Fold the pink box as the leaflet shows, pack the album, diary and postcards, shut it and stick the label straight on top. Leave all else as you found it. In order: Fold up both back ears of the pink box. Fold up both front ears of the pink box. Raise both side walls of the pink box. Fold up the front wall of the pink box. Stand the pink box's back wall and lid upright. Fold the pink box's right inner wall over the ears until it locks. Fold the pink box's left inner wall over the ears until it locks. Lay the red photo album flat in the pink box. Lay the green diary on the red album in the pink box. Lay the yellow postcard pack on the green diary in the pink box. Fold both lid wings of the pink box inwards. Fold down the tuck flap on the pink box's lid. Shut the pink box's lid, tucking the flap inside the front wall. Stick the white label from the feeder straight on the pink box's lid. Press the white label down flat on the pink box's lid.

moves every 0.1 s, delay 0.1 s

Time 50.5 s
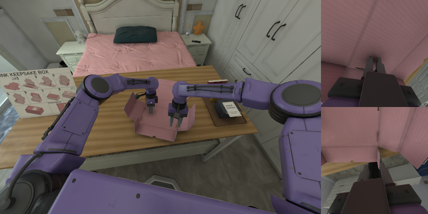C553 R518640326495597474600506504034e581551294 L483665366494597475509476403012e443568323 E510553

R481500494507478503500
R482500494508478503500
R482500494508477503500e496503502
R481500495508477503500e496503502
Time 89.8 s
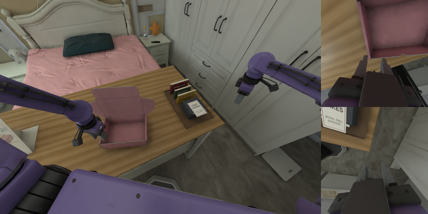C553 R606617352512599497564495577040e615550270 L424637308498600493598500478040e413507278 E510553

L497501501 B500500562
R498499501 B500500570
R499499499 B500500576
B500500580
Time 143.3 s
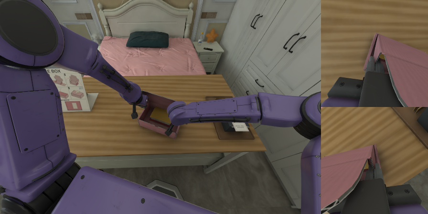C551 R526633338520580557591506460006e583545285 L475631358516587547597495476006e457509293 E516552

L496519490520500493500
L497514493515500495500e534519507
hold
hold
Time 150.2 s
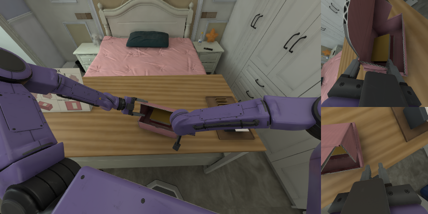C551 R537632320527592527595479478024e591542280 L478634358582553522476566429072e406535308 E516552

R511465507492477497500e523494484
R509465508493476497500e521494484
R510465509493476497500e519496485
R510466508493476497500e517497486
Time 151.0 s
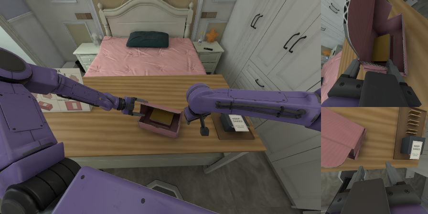C551 R541609327518595525590474534065e602540271 L478634359582553522476566429072e407535308 E516552

R478477524495476499500
R472479527496476499500e480506517
R470480527496476499500e478508518
R470480527496476499500e476509519
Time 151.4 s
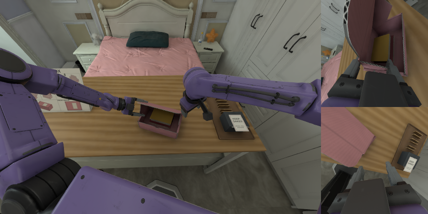C551 R532602335513596524577475559065e596541276 L478634358582553522476566429072e406535308 E516552

R469480527495476499500
R466484526496476499500
R461490525496476499500
R454498523496476498500e457514521
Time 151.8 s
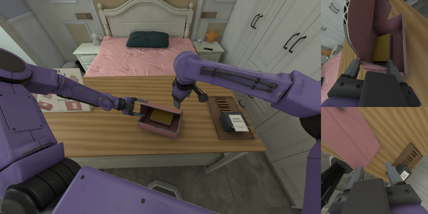C551 R522597343508597521560478577065e586544282 L478634358582553522476566429072e406535308 E516552

R449506521496476497500e450518521
R447516518497477497500e448523520
R451523514497480497500
R464526503499486498500
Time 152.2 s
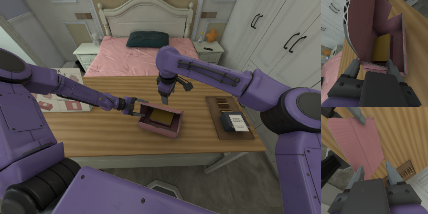C551 R504602349506598517535481592065e570550289 L478634358582553522476566429072e407535308 E516552

R478525492
R489525486
R494525485501500500497e506511502
R496527488500500500500e505512502
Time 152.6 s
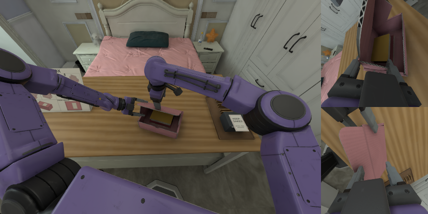C551 R499609346506598518531481593062e567553290 L478635359582553522476567430072e406536308 E516552

R498529492e503514503
R499530495
R500529497
R501527501
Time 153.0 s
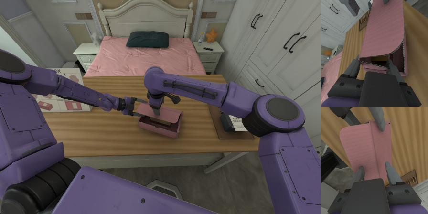C551 R499617344506598518531481593062e568557291 L478634358582553522476567430072e406536308 E516552

R502523504
R502517504
hold
hold
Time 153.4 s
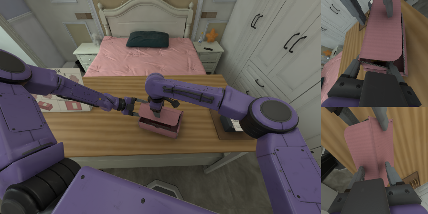C551 R499622345506598518531481593062e567559291 L478635358582553522476567430072e406536308 E516552

hold
hold
L497497499499500500522
L492494498
R501503500500500500497 L476484494
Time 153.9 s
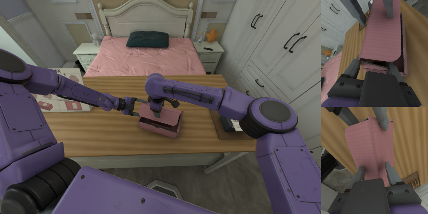C552 R499622344506598518531481593062e567559291 L477634358582553522476567430094e406535307 E516552

L464478493498500501500
L466482509494499504500
L477492529488498509500e538482510
L488502546484497512500
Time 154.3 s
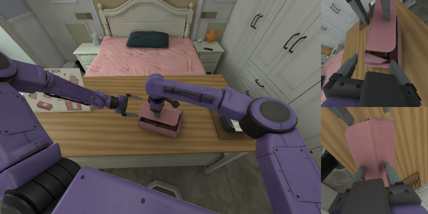C551 R499622345506598518531481593059e568560292 L467628360580557520475562426094e410527305 E516552

L495507554481496513500
L501510555481496514500
L509512553482496514500
R501501501501501500500 L521517549483497513500
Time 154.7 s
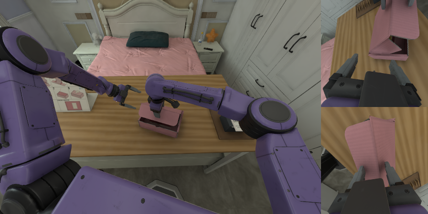C552 R499623344506598517531482593059e567560291 L465630375571570511470543415094e431530315 E516552

L530520543485497512500e562542527
L527517529490498508500e540533518
L518510516e514518508
L509506509498499502460e498510504
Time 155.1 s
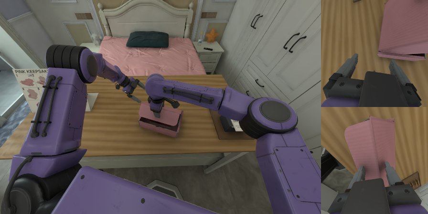C552 R499623344506598518531481593059e567560291 L473636388561579500468525408094e446541322 E516552

L514509516496499504460e513524508
L527517524492499508468
L545523524490499510500
L555527514489499510500
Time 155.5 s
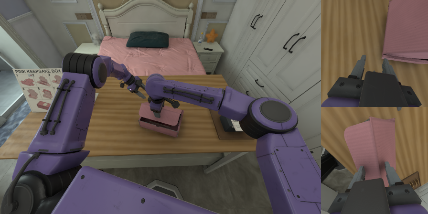C551 R499622344506598518531481593059e568559292 L481640395555583494468515407050e453552326 E516552

L560526498492499508500
L559524486494499507500
L559521479495499506500
L554520477496499506500e528511493
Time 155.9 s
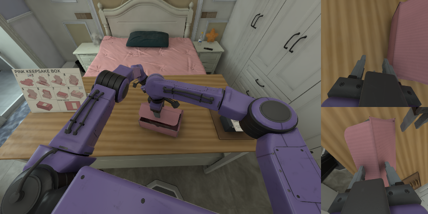C551 R499623345506598518531481593059e568559291 L501648392548587487468504405050e465563324 E516552

L536515477497500504500e517497494
L515508479e509483495
L500502480e503474495
L495500482
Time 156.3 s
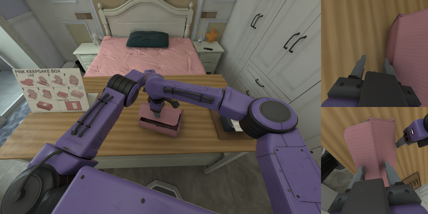C551 R499623344506598518531481593059e567560291 L509652385544588485468501405049e469561322 E516552

L496499487
hold
hold
hold
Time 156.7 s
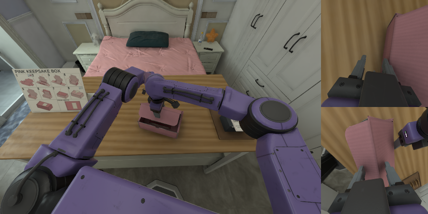C552 R499623344506598518531482593060e567559291 L508651382545588486467501405049e469556321 E516552

hold
R502504504501500500495
R503508507501500500488
R504510510
R504512510501501499500
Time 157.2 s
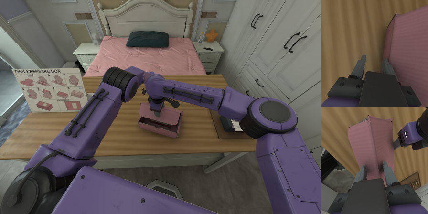C551 R499623345505598518531481593048e567560292 L508651382545588485467501406049e469556322 E516552

R502514505506501497497e499506501
R500516498512501495500e502502500
R498520492518500494500e503500500
R497521490520500493500
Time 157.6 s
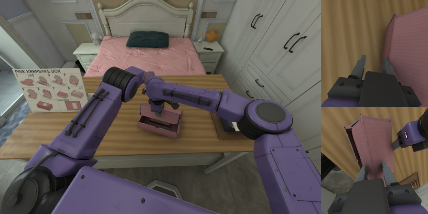C551 R500628346509597525531474591045e567562292 L508651382544588485467500405050e469556322 E516552

R497523491521500493500
R498523492521500493500
R498522493520500494503
R498521494516500495505e486502501
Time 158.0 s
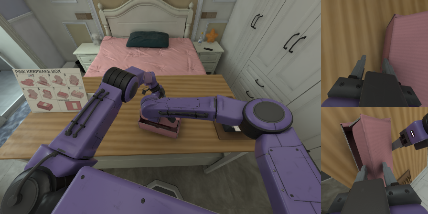C551 R499635343516587547528451582046e565560292 L508651382545588485468501405050e469556322 E516552

R498517493505500498500e493506501
R498514493493500502500e503511501
R498512493483500506500e509513501
R498510492478500508505e511514501
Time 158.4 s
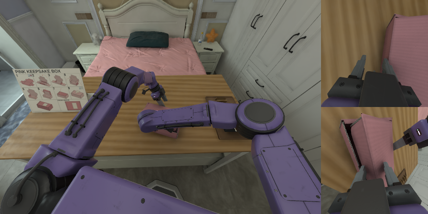C551 R498640340517584551527446580052e564562292 L508651382545588485468500405050e469556322 E516552

R498510493476500508500e509517501
R497511492476500508503e506519501
R497511492477500508500e504521501
R498512493478500508500
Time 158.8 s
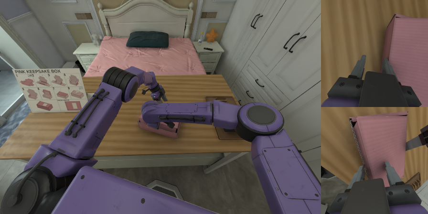C551 R497643338509596528530471591061e567568292 L508652382545588485468500405050e469556322 E516552

R499511495480500507500
R499510497483500506500
R499508498
R499507499
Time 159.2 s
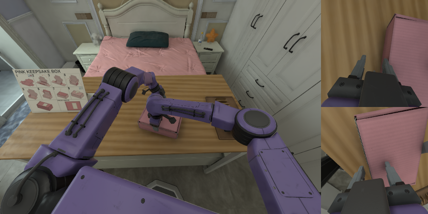C552 R497647337502600506532493595060e566573292 L508652382545588485468500405050e469557322 E516552

R500505499498500500500
hold
hold
hold
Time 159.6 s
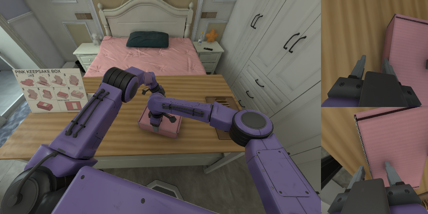C552 R497648336501600504532496595061e566574292 L508652382545588485468500405050e469557322 E516552

E497499
E481497
E452494
E423490
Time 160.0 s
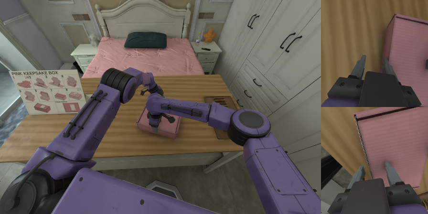C551 R490648336501600504526496597061e562574296 L499652382545588488474500404050e464557319 E513551

E408488
E417489
E445493
hold
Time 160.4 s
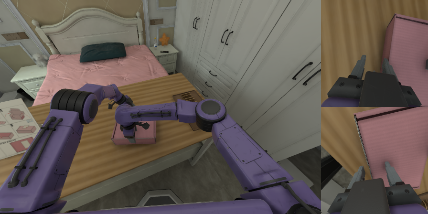C548 R455649325500600504490496599061e536575313 L447653371547588504509500400050e436558300 E492548

hold
hold
hold
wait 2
R502479500499501501500 L497497506500499500500
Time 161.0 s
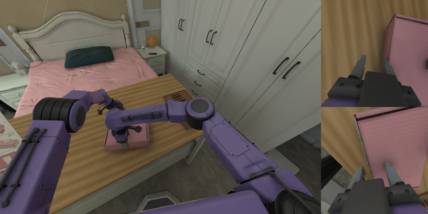C548 R453649324500600504488496599061e534575314 L444653370547588505511500401050e434558299 E491548

R506460501498503503469e515480506 L494492512500499501500e505510502
R516457503496507507500e534481511 L489482513499499505500e514505501
R528471505494512511500e551492513 L486473510499500510500e520494499
R537487506492515514500e564503513 L484467506499500513500
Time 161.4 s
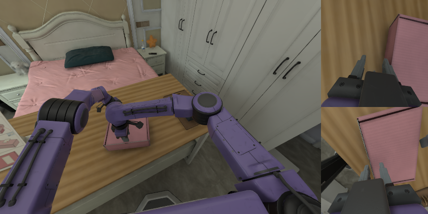C548 R457638325494600501495499600030e544569316 L441648373543590505512500401050e438559299 E491548

R541495507491516515500 L484467505499500514500
R541499507491516516500 L488477502499500510500
R539500508491516516500 L492488501499500506500
R539500508491516516500e568514492
